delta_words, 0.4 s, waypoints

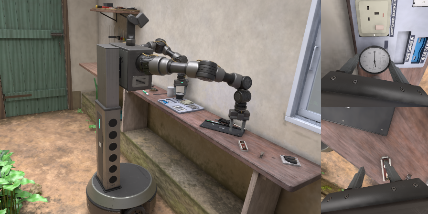R 489 624 1439, -1 100 1, 100 1 -5, 57. L 204 641 2193, -1 100 0, -95 -1 -30, 82. Base. Camera 1516, 2 33 94, 100 -6 0

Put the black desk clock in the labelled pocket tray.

R right 37 down 13 near 59 cw 3 open 3 L right 0 close 6 B500500500
